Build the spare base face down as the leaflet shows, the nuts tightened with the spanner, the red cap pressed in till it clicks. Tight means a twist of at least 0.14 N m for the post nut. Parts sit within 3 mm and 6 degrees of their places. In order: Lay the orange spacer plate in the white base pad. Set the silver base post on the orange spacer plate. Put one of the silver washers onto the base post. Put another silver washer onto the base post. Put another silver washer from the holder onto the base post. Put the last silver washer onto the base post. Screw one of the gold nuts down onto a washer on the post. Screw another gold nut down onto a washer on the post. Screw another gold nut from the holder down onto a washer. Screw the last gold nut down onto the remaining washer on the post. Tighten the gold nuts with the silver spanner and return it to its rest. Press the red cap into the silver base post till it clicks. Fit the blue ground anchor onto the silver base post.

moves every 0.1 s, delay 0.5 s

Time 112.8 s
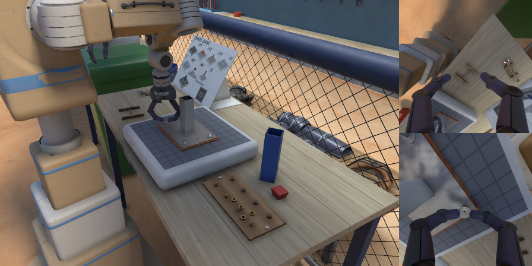C529 R467627497501600500401501511016t500482631i500515631e489528457 L391587569500600500530500595057t500537646i500464646e345507591

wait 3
R500500499
R500503499
R499505499
R499505498
R500505498
R500505498
R500505498t500503498i500496498
Rt500501499i500499499
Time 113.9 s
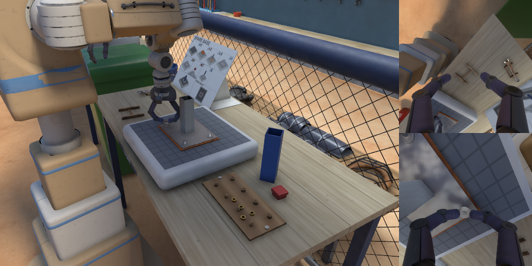C529 R468628497501600500401501511016t500482631i500515631e489529457 L391587569500600500530500595057t500537646i500464646e345507591

Rt500499500i500501500
Rt500496500i500503500
Rt500494500i500506500
R499499499t500496500i500507500
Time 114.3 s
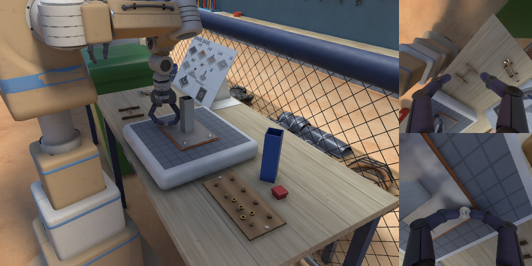C529 R468631497501600500401501511016t500482631i500515631e489531457 L391587569500600500530500595057t500537646i500464646e345507591

Ri500505500
hold
hold
hold
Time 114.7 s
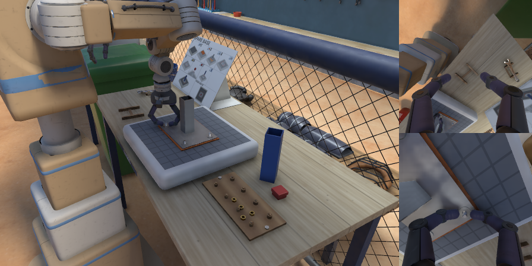C529 R468631497501600500401501511020t500480630i500516631e489531457 L391587569500600500530500595057t500537646i500464646e345507591

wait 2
R500487499
R498475498t500502500i500499500
R489471492t500505499i500496498
R480475483t500504500i500496500
R482483469t500502499i500497499
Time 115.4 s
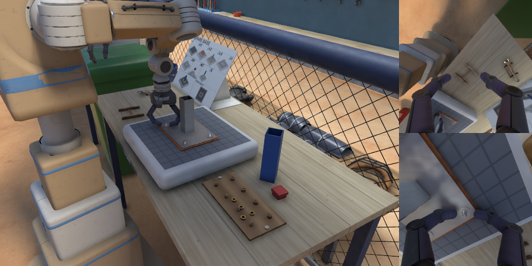C529 R467631497501600500401501511029t500477630i500522631e489532458 L391587569500600500530500595057t500537646i500464646e345507591

R491491457t500502499i500496499
R509499451t500499500i500499500
R524504449499501501500t500501499i500496498e524500456
R529507449t500499501i500501501e521500449
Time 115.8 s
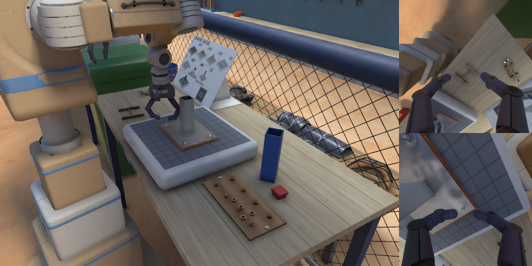C529 R465623496501600501401501511026t500479630i500521631e490526456 L391587569500600500530500595057t500537646i500464646e345507591

R530507449
R529507450
R530507449
R530507449
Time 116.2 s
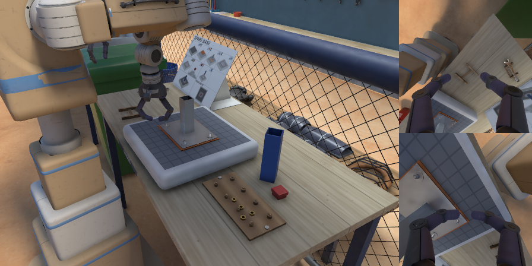C529 R463619479501600501401501511019t500482629i500517630e496524447 L391587569500600499530500595057t500537646i500464646e345507591

R529507450
R529507450500501500500
R529507450
R530507449
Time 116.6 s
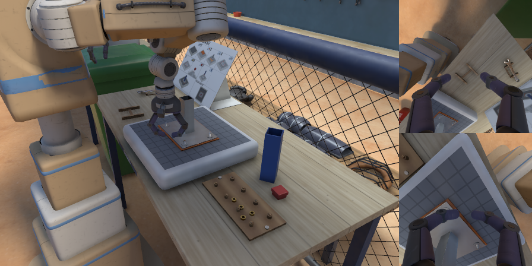C529 R476622458500600501401500512020t500481630i500518630e505525422 L391587569500600500530500595057t500537646i500464646e344508591

R529506450499500499500
R529506450
R530507450
R530507451
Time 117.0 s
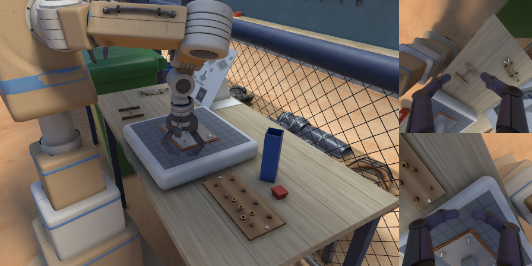C529 R489626436499600501401499512020t500481630i500518631e503527393 L391587569500600500530500595057t500537646i500464646e344508591

R532508453
R537511467499501499500
R543514482
R536512499
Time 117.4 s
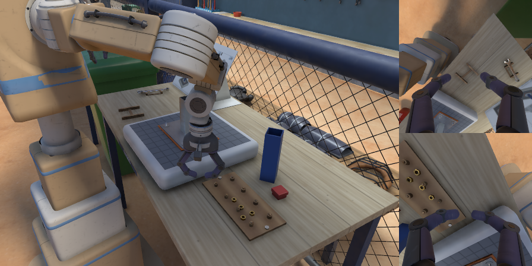C529 R503629415499600501401499513020t500481630i500518631e493528371 L391587568500600500530500595057t500537646i500464646e345508591

R525508508
R512503508
R503500504
hold
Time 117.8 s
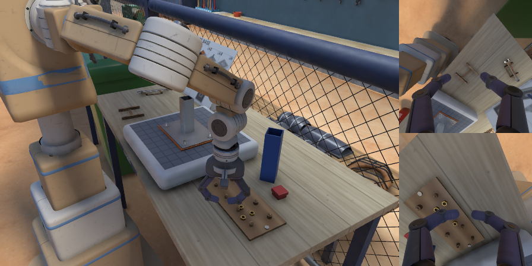C529 R518634396499600501401499514020t500481630i500518631e489530366 L391587568500600500530500595057t500537646i500464646e345508591

R498498500500500500500
hold
hold
hold
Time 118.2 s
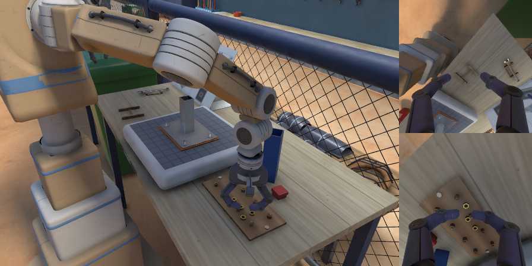C529 R530639396499600500401499514020t500481630i500518631e495532375 L392587569500600500530500595057t500537646i500464646e345508591

hold
R499498501
R498498502
hold
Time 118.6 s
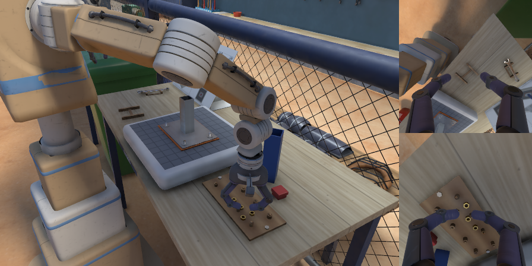C529 R530639397500600500401500514020t500481630i500518631e495532375 L391587568500600500530500595057t500537646i500464646e345507591

hold
hold
hold
hold
hold
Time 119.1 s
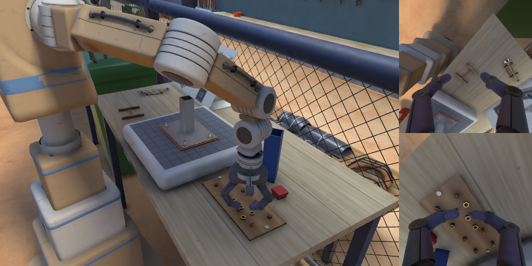C529 R530639397499600500401500514020t500481630i500518631e495532375 L391587568500600500530500595057t500537646i500464646e345508591

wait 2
R498506500500502500500
R497513499500505499500
R497514499
R498511500
R499510501
R498509500
R498505500
hold
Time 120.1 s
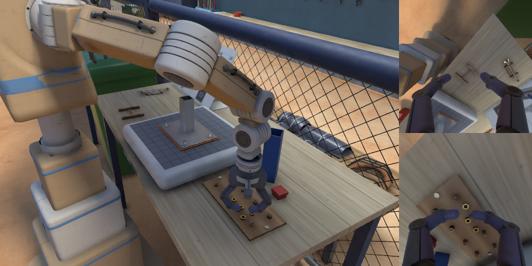C529 R530642397500600500402500517020t500481630i500518631e496533376 L391587569500600500530500595057t500537646i500464646e345508591

R499498500
Rt500505500i500495500
hold
Rt500505500i500495500
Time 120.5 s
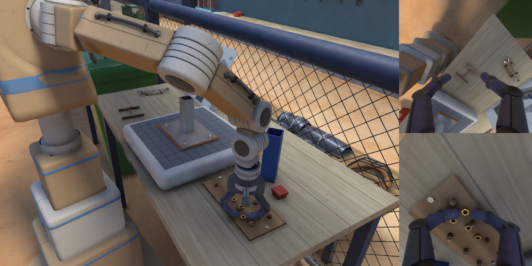C529 R529647397500600500402500518020t500481630i500518631e497536378 L391587568500600500530500595057t500537646i500464646e345508591

Rt500503500i500495500
Rt500503500i500495500
Rt500499499i500499499
Rt500501498i500497497
Rt500503497i500494496
